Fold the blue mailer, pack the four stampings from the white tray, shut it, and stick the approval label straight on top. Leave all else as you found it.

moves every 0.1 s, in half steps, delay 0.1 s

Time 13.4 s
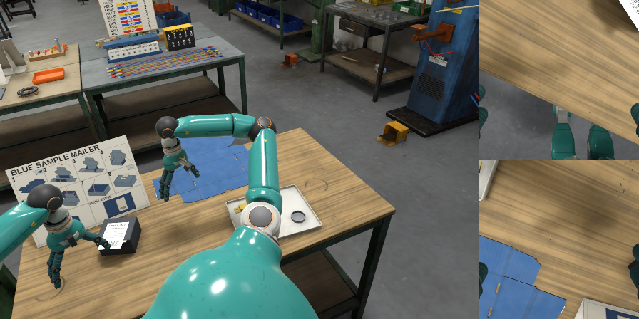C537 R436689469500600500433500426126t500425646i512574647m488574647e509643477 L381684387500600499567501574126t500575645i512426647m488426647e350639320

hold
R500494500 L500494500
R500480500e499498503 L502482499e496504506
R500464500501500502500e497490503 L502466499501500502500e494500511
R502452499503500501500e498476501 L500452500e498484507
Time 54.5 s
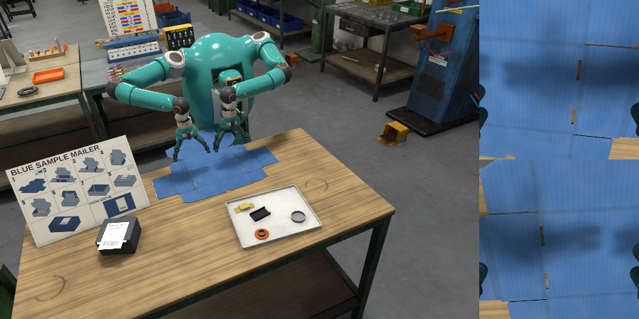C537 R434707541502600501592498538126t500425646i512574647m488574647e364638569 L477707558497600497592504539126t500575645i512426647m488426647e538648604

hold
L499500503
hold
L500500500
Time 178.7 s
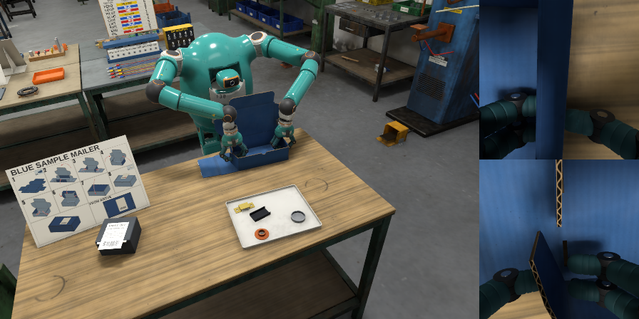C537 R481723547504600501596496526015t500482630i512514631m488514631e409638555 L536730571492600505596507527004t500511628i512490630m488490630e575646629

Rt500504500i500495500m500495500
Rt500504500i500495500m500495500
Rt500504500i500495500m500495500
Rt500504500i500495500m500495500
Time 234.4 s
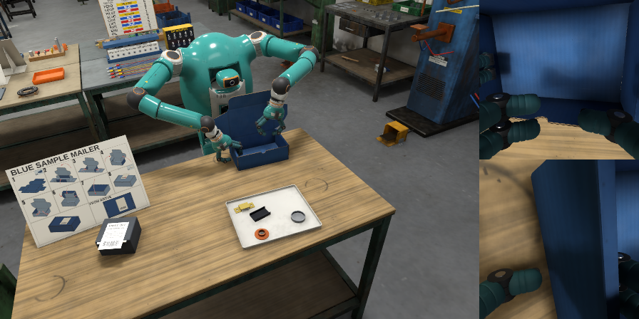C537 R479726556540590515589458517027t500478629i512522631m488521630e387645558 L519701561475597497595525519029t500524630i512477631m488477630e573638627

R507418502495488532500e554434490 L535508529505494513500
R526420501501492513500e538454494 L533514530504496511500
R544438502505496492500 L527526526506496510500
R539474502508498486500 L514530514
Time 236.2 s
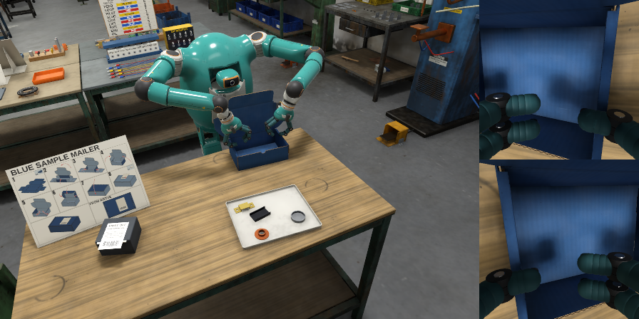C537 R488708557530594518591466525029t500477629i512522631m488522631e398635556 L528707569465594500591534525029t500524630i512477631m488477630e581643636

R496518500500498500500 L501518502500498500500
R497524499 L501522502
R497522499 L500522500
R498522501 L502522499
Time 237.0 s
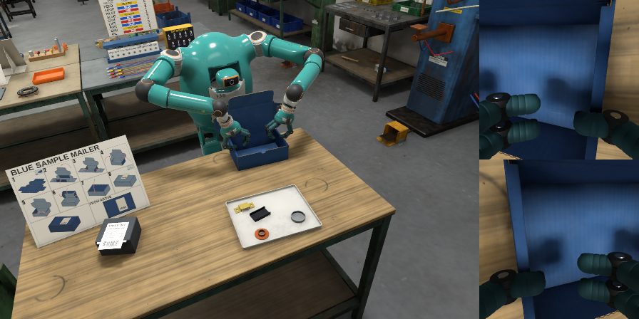C537 R487712557529594517591467526024t500481624i512522631m488522631e398638556 L529712569467594499591532526025t500519624i512477631m488477630e581645636

R503526501t500492508 Lt500507507
Rt500490509
Rt500489510 L497524499t500509508
Rt500488511 Lt500510509
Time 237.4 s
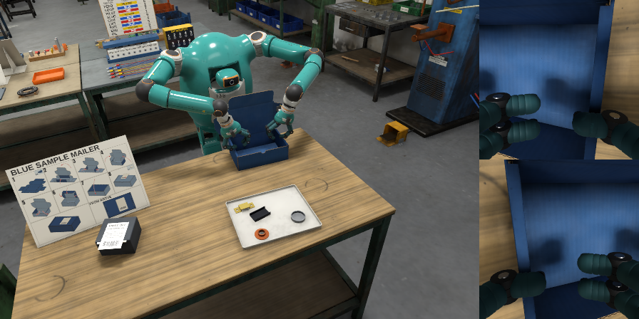C537 R487712557528594517591468526024t500481624i512522631m488522631e399637556 L529712569467595499591532526024t500519625i512477631m488477630e581645636

Rt500487512 Lt500511510
Rt500486512 Lt500512510
Rt500485511 Lt500513511
Rt500484511 Lt500514511
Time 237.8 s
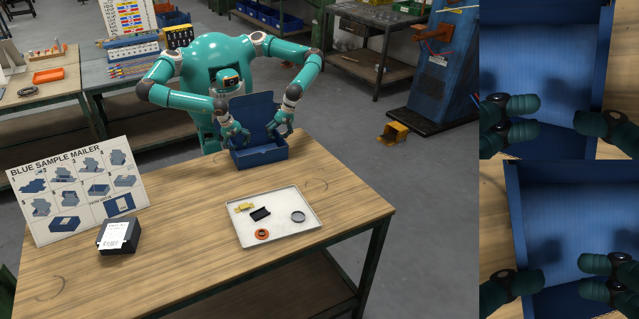C537 R487712557528594516591468526025t500480627i512522631m488522631e399637556 L529712569467595499591532526025t500520626i512477631m488477630e580645636

R500534500t500484510 L499530498t500515511
R498538501t500484510 L499534498t500516510
R498542501t500484509 L500538500t500516510
R497544499 L500540500t500517510
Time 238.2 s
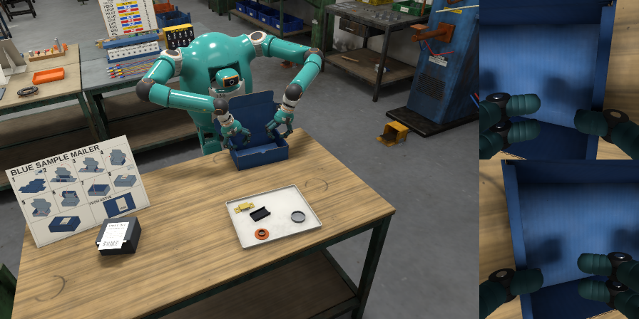C537 R487711557528595516591468527027t500479628i512522631m488522631e399637556 L528712569468595498591531526026t500521628i512477631m488477630e580645636

Rt500483509 Lt500518510
hold
Rt500482510 Lt500519510
Rt500481510
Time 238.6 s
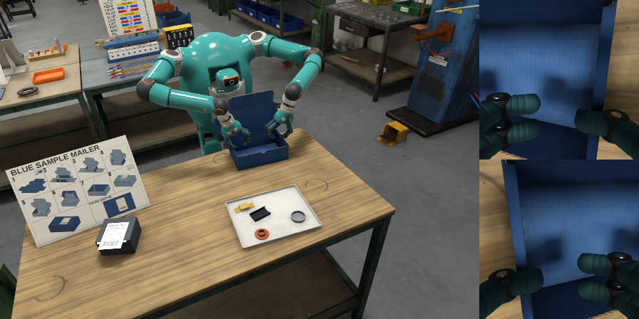C537 R487711557528595516591469527026t500479628i512522631m488522631e399637556 L528712569468595498591531526026t500521628i512477631m488477630e580645635

Lt500520510
hold
R498540501t500480510 L502538499t500521510
R498522501 L500520500t500521509
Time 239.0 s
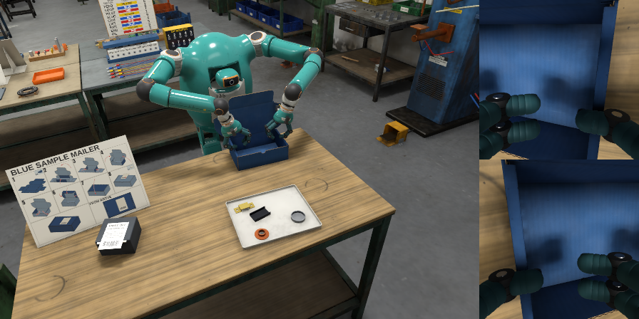C537 R487711557528595516591469527027t500479628i512522631m488522631e400637556 L528711569469595498592531526027t500522629i512477631m488477630e580645635

R496502500506500498500t500479510 L505500502502502506500
R474494499501500515500t500481508e499478503 L524492512508502488500t500519507
R449496496495500532500e510464505 L543494522513500472500
R456526498495500532500t500490502e527486503 L535524519512500470500t500506502
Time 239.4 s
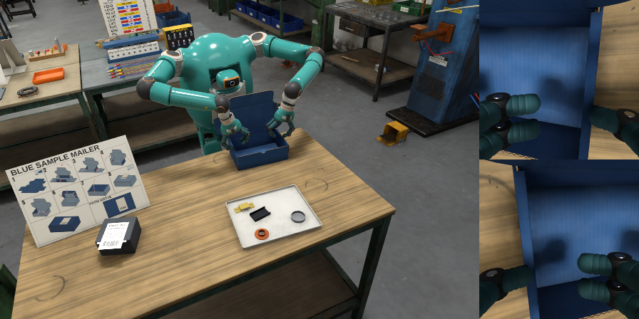C537 R484709557519597515594478527041t500464637i512523631m488522631e400634555 L532709571476597503594522526044t500538637i512477631m488477630e581643635

R478558500495500526500t500510495 L519558510510500475500t500489496
R492568501496500519500t500516493 L506568504507500484500t500485494e477518479
R499552498498500511500t500515493 L503552501505500490500t500486494
R500530500 L500530500t500492496
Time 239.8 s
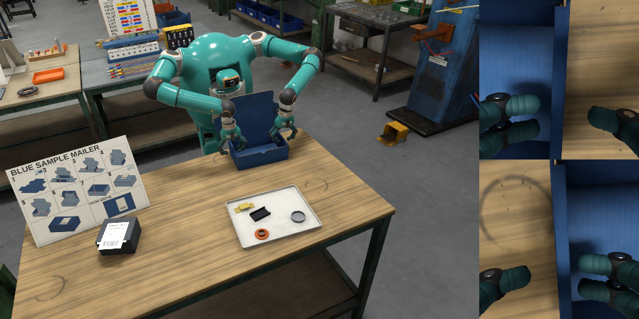C537 R479719556502599511596495527035t500471633i512523631m488522631e407635555 L536719573493599508596505527036t500530633i512477631m488477630e577642631

Rt500504498 Lt500495497
L499508503
hold
hold
hold
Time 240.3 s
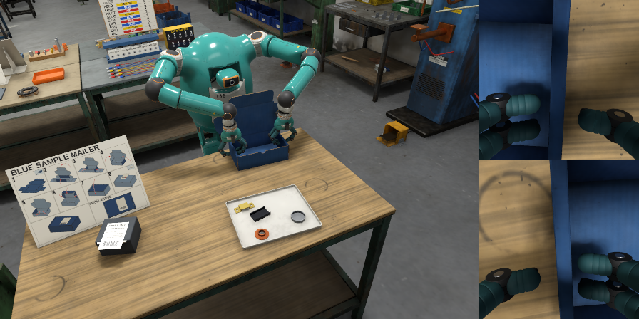C537 R479721556500599511596497528029t500476630i512523631m488522631e408636556 L536721573494599509596503527029t500524630i512477631m488477630e576643630

R499508503 L499508503
R500510504 L499512503
R501510504
R501508502
hold
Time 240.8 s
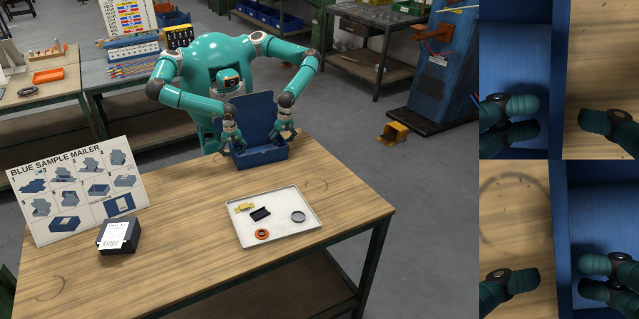C537 R479722557500599511596496528029t500476630i512523631m488522631e409637555 L536722573494599509596503527029t500524630i512477631m488477630e576643630

hold
R498506501t500503500i500495500m500496500 L500508500t500497500i500504500m500504501
R498508501t500504500m500495500 Lt500496500i500505500
Ri500495500 Li500505500m500505500
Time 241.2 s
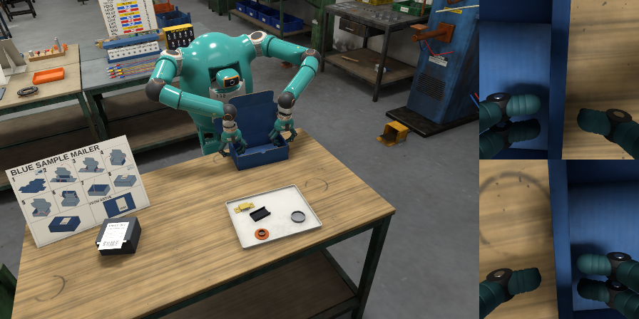C537 R479723557500599511596496527024t500478630i512520631m488520631e409637555 L536722573494599509596503527025t500522630i512480631m488479631e575644630

Rt500504500i500495500m500495500 Lt500497500i500505500m500505500
Ri500495500m500495500 Lt500497500i500505500m500505500
Rt500503500i500495500m500495500 Lt500497500i500505500m500505500
Rt500503500i500495500m500495500 Lt500497500i500505500m500505500
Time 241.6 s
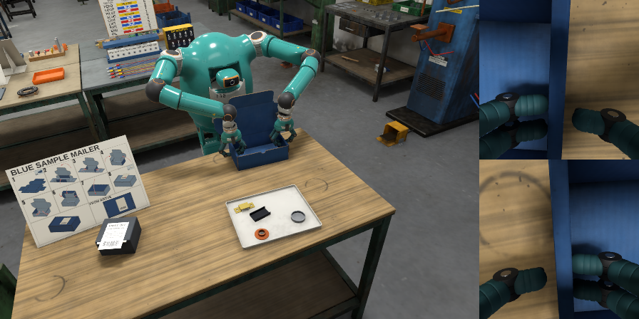C537 R479723557500599511596496528016t500482630i512515631m488515631e409637555 L536722573494599509596503527017t500519630i512484631m488484631e575644630

Rt500504500i500499500m500499500 Lt500496500i500501500m500505500
Rt500504500m500501500 L501504502t500496500m500500499
Rt500505499i500501499 Lt500496499m500499499
Rt500504499 Lt500496499
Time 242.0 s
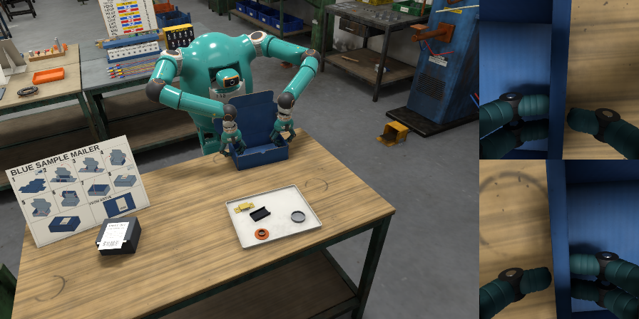C537 R479723557500599511596496528011t500486630i512514631m488514631e409637555 L536723573494599509596503527011t500514630i512486631m488486631e575644630

Rt500504499 Lt500496500
R500502500t500504500 Lt500496500
Lt500497500
Rt500500499i500498499m500498499 Lt500500499i500502499m500502500
Rt500504496i500494497m500493497 Lt500496496i500507496m500506497
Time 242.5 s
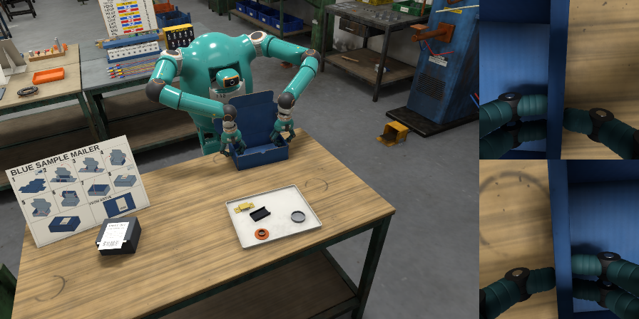C537 R479723557500599511596497527008t500490630i512515631m488515631e409637555 L536723573494599509596503527008t500510630i512485631m488485630e575644630

Rt500508493i500490495m500490495 Lt500491493i500510494m500509495
Rt500510493i500490495m500490495 Lt500490493i500511495m500510495
Rt500510494i500491496 L500500500t500490494
R499492498m500491496 L500494500
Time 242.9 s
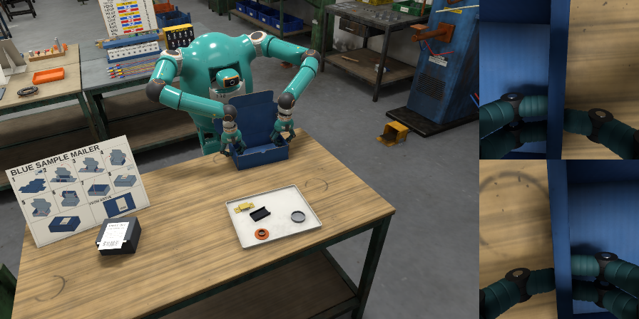C537 R479723557500599511596497528005t500491628i512513630m488513630e409637555 L536723573494599509596503527005t500509628i512487630m488487629e575644630

R500484496i500491496 L501484497
R506470487500498500500 L505470490500498500500
R510462477500496500500 L508462482500496500500
R518460457500494500500 L514460469500494500500
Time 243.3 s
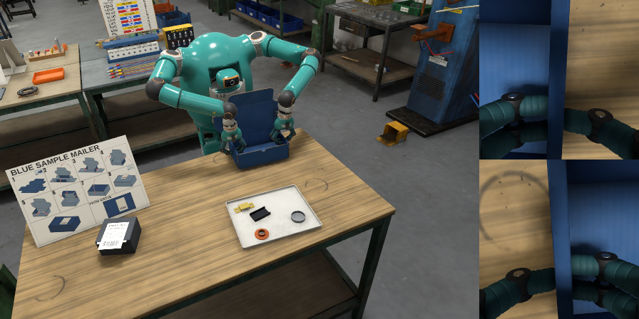C537 R479719555500599511596497528005t500491628i512513630m488513630e409636555 L536719572494599509596503528004t500509628i512488630m488488629e575642630

R526466439500492500500 L520466456500492500500
R533478425500490500500 L524476446500490500500
R536488420500488500500e557508504 L525486443501488502500
R535496422500488500500e562510506 L523494444500490500500
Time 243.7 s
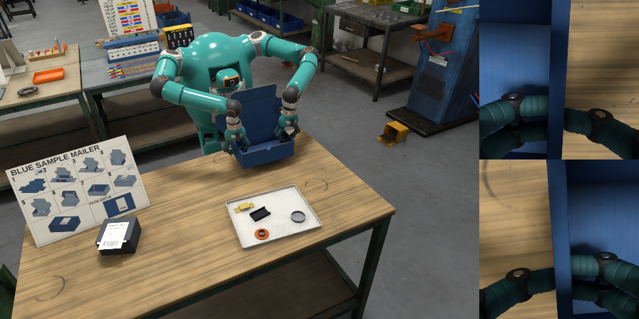C537 R485712542499599511594497534005t500491628i512513630m488513630e415635556 L540712563494599509594503534004t500509628i512488630m488488629e572640626

R531498430499490498500e561516509 L519498450500490500500
R521500449499492498500 L514500463498492501500
R513500467 L508500476497496499500
R507502484498498501500 L503502490
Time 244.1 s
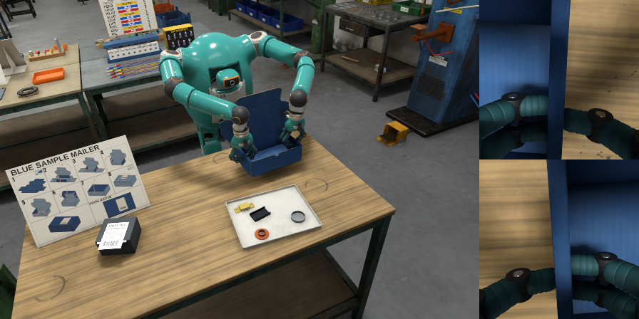C537 R491711527499599512591496542005t500491629i512513630m488513630e430638558 L545711551492599508591503541004t500509628i512488630m488488630e563641619

L501502497500500500500
L500500500
hold
hold
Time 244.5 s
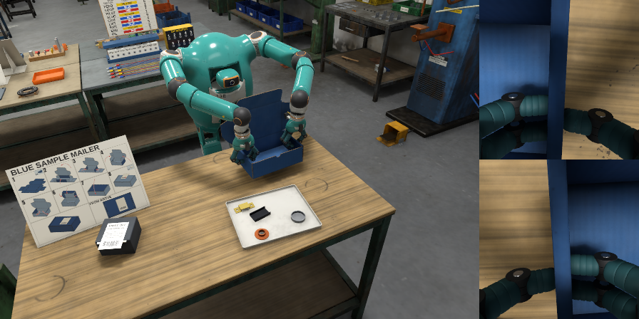C537 R492711526498599511591497542005t500491629i512513630m488513630e430638558 L546711551493599508591503541004t500509628i512488630m488488630e563641619

hold
R502498499 L500498500
R502494499 L499496498
R502494499 L499496498
L499498498
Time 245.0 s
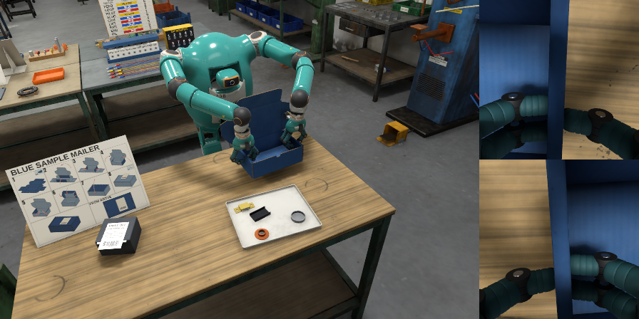C537 R492711526498599511591497542005t500491629i512512630m488513630e431638558 L546711551493599508591503541004t500509628i512488630m488488630e563641619

hold
hold
hold
B501499500
B502496500
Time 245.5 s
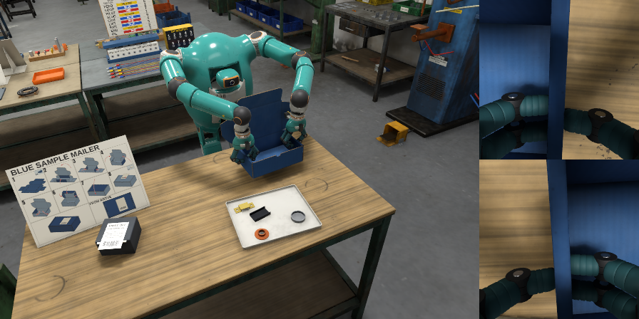C537 R492710525498599511591497542005t500491629i512512630m488513630e431638558 L546710550493599508591503541004t500509628i512488630m488488630e562641619

B503492499
B504488499
B505485499
B507482499
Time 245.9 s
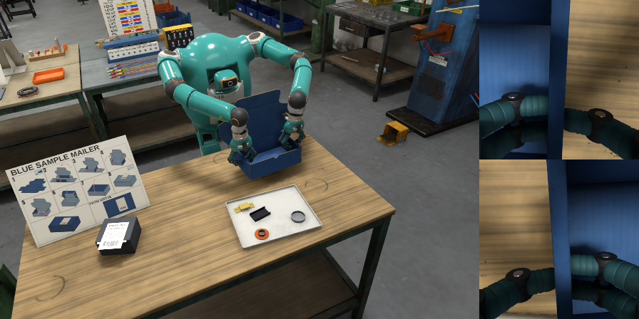C537 R489710522498599511591497542005t500491629i512512630m488513630e428638556 L543710547493599508591503541004t500509628i512488630m488488630e560641616

B508479498
B509476498
B510474498
B511471498
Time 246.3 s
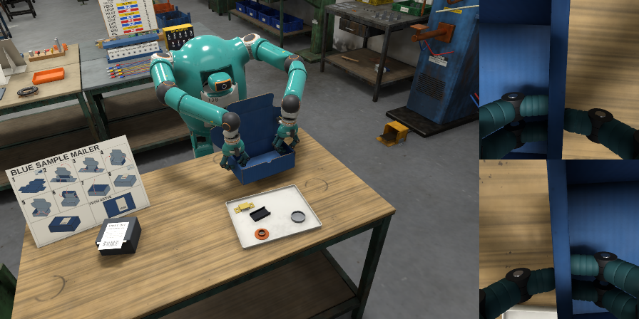C537 R481710515498599511591497541005t500491629i512512630m488513630e421638549 L535710539493599508591503541004t500509628i512488630m488488630e553641609

B511469498
B512467498
B513466497
B513464497
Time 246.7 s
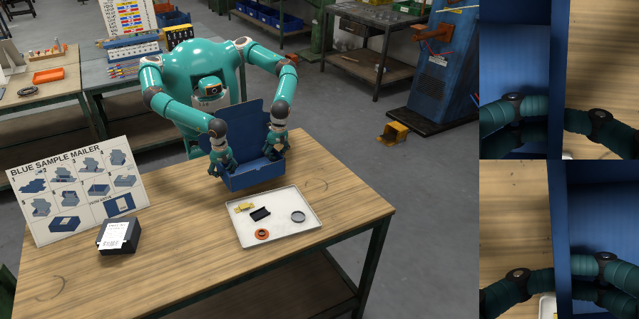C537 R467710503498599511591497541005t500491629i512512630m488513630e406638536 L521710527493599508592503540004t500509628i512488630m488488630e539641595

B514463497
B514463497
B514462497
B514462497
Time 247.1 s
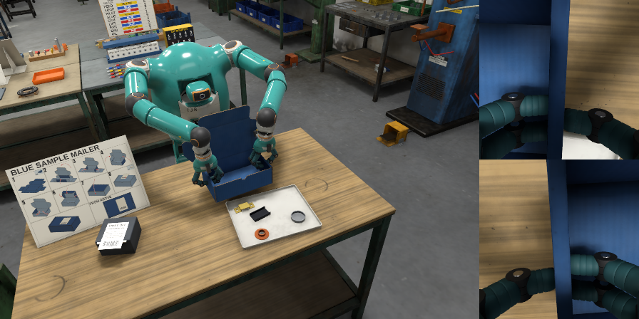C537 R455710492498599511592497540005t500491629i512512630m488513630e396638527 L509710515493599509592503539004t500509628i512488630m488488630e529641585

B514462497
B514463497
B514463498
B514464498
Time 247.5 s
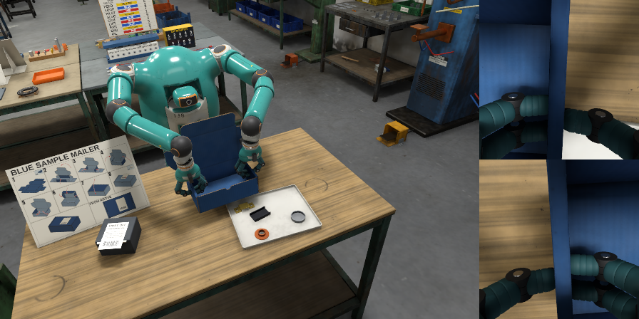C537 R440710479499599511592497539005t500491629i512512630m488513630e382638515 L495710502493599509592503538004t500509628i512488630m488488630e516641571

B513466497
B512468497
B511470498
B510472498
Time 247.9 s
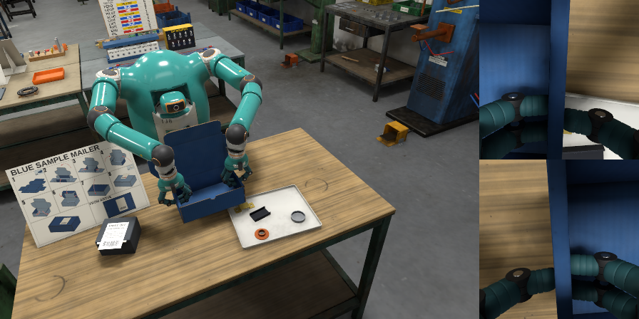C537 R427710468499599511592497538005t500491629i512512630m488513630e369638504 L482710490493599509593503538004t500509628i512488630m488488630e503641559

B510474498
B509476498
B508479498
B506483499
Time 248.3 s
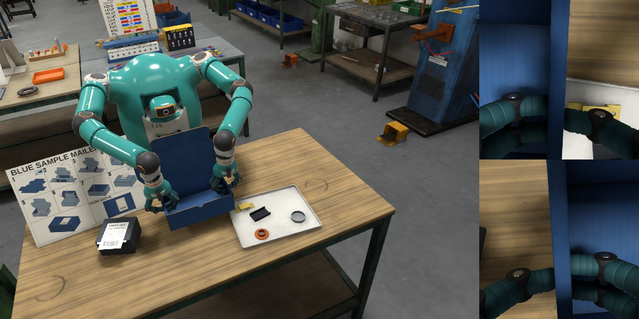C537 R418710459499599511592497538005t500491629i512512630m488513630e359638496 L473710482493599509593503537004t500509628i512488630m488488630e494641550

B505486499
B504489499
B503493499
B502496500
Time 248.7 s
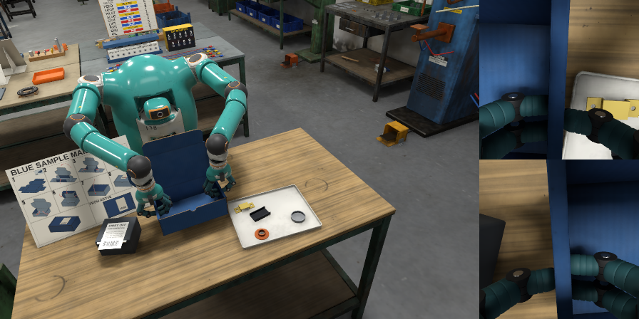C537 R413710455499599511593497538005t500491629i512512630m488513630e354638491 L468710477493599509593503537004t500509628i512488630m488488630e488641545

hold
hold
hold
hold
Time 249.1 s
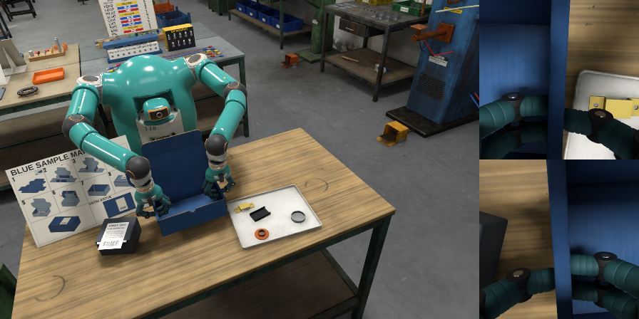C537 R412710455499599511593497538005t500491629i512512630m488513630e353638491 L467710477493599509593503537004t500509628i512488630m488488630e487641544

hold
R500514500 L500514500
R500528500 L500528500
R500538500 L500538500
R502540499 L499540498
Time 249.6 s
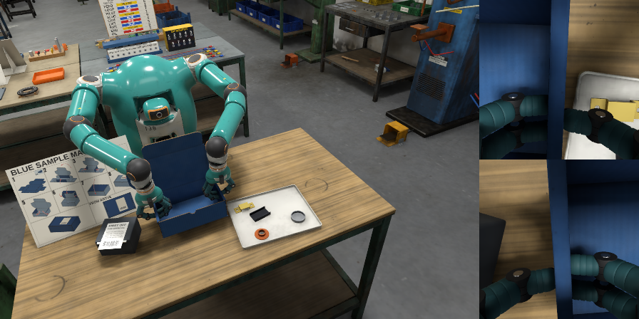C537 R412714455499599511593497538005t500491629i512513630m488513630e353640491 L467714477493599509593503537004t500509628i512488630m488488630e487643544

R500536500 L500536500
R500528500 L500528500
R500520500 L500520500
R500514500 L500516500
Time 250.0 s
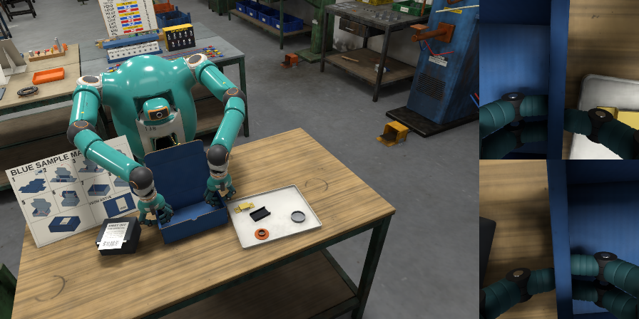C537 R412721455499599511593497538005t500491629i512512630m488513630e354645491 L467721477493599509593503537004t500509628i512488630m488488630e486648544

R500506500
hold
hold
Rt500508495i500493496m500494497 Lt500493495i500507496m500506497
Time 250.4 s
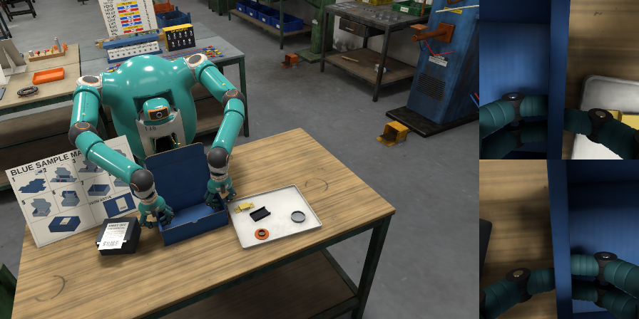C537 R412723455499599511593497538005t500491629i512513630m488513630e355646491 L467723477493599509593503537004t500509628i512488630m488488630e485649544

Rt500503498i500497499m500498499 Lt500497499i500503499m500502499
Rt500499500i500501500m500501500 Lt500501500i500499500m500499500
R500500500t500498500i500502500m500502500 Lt500502500i500498500m500498500
Rt500497500i500503500m500503500 L501502502t500503500i500497500m500497500
Rt500496500i500504500m500504500 Lt500504500i500496500m500496500
Rt500487500i500510500m500510500 Lt500513500i500490500m500489500
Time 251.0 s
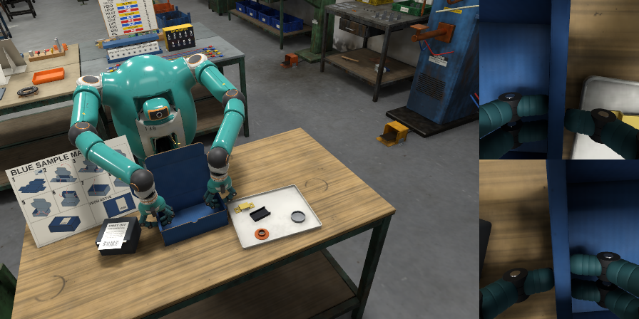C537 R412723455499599511593497538010t500488629i512515630m488515631e355646491 L467723477493599509593503537010t500512629i512485630m488485630e485649544

Ri500508500m500507500 Lt500511500i500492500m500492500
Rt500491501i500505500 Lt500508501i500495500m500495501
hold
hold
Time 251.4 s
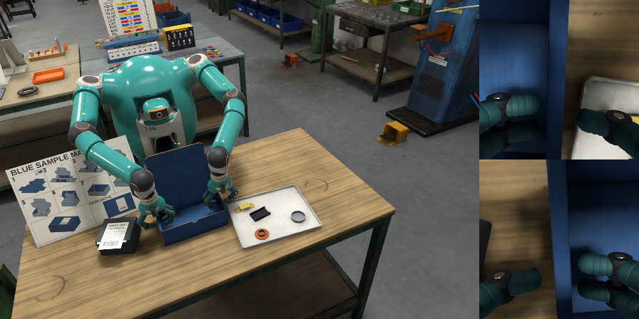C537 R412723455499599511593497538029t500477629i512523630m488522631e355646491 L467723477493599509593503537029t500523629i512477631m488477630e485649544

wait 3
R500496500 L500496500
R500476500 L500474500
R500448500 L500446500
R497416499e483446496 L504416500e515450505
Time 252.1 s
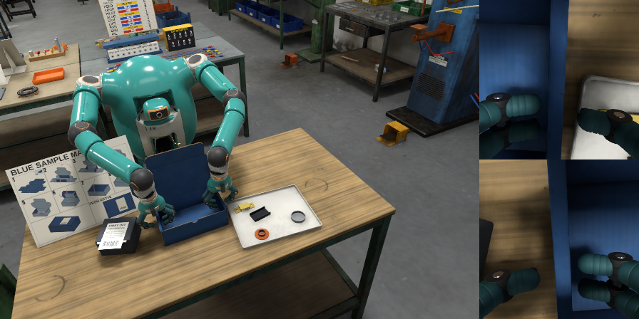C537 R412719455499599511593497538030t500476630i512523630m488523631e353643491 L467719477493599509593503537029t500523630i512477631m488477631e487646544

R488394496499500498500e474434495 L512394504498500501500e521438511
R472378487499500496500e457432495 L530380510494500502500e535434525
R456374480497502493500e444434498 L545376517493500505500e543436535
R446378478496502491500e438436500 L558378523493500505500e545440540
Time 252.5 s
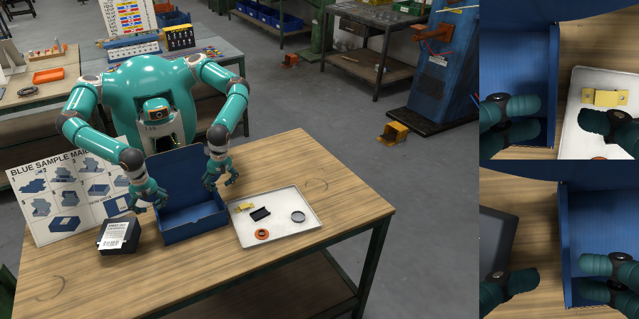C537 R409698453501600510593496538030t500476630i512523630m488523631e348631490 L471698478493600506593505537029t500523630i512477631m488477631e492635547

R439378476496502491500e436440505 L563378525491500504500e542442544
R432380485496502491500e429444510 L561382537491500504500e544446554
R428382496494502490500e418444516 L557382547488500502500e548446565
R420390514490502491500e403448526 L550390564485498501500e552450581
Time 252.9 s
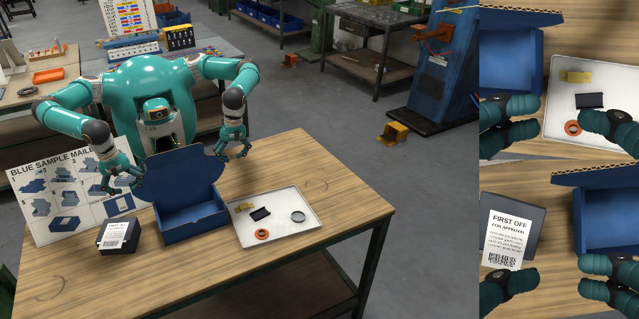C537 R396671448508599506593490536030t500476630i512523630m488523631e332618491 L484672484490599499593510536029t500523630i512477631m488477631e502622558

R414402533488502492500 L543404584485498499500
R412428562488502492500 L523428605486498497500
R413462587489502494500 L503460621488498496500
R417482602489500494500e373488572 L491482632488498496500
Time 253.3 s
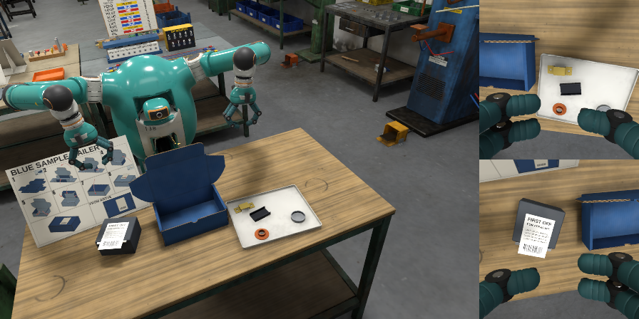C537 R378650455516599497592487536030t500476630i512523630m488523631e308608499 L493650501491599487592513536029t500523630i512477631m488477631e514613579

R423492607490500495500 L484494631490498495500
R451498572495502498500 L488500586495500498500
R484502525 L494502530
hold
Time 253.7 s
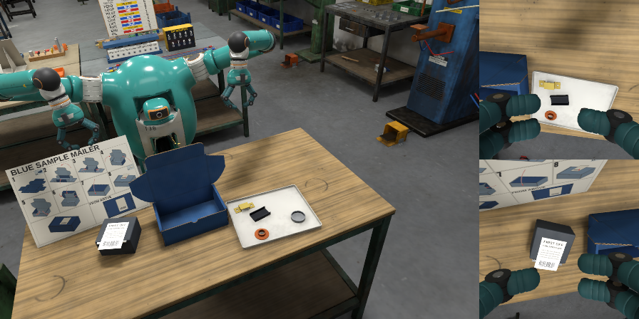C537 R362647476519597488592486536030t500476630i512523630m488523631e285607514 L491647527495597478592513536029t500523630i512477631m488477631e521611606

hold
R500498500
hold
R499498503 L499498503
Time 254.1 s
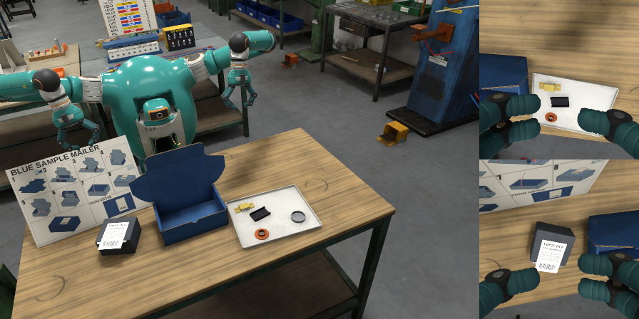C537 R362648475519598489592486536030t500476630i512523630m488523631e285607514 L491648526494598479592513536029t500523630i512477631m488477631e521612606

R498498501 L501498502
R498498501
hold
hold
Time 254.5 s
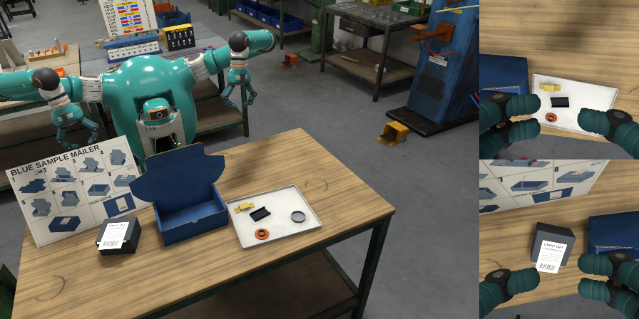C537 R362647476519598489592486536030t500476630i512523630m488523631e285607514 L491647527494598479592514536029t500523630i512477631m488477631e521611606

hold
hold
B500501500
B499503500
B498505500
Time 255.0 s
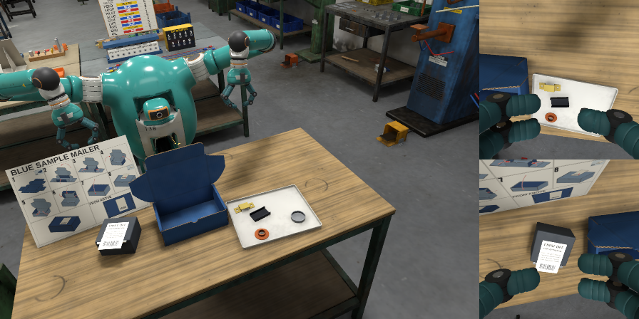C537 R362647476519598489592486536030t500476630i512523630m488523631e285607514 L491647527494598479592513536029t500523630i512477631m488477631e521611606

B498507500
B497509500
B496511500
B495512500
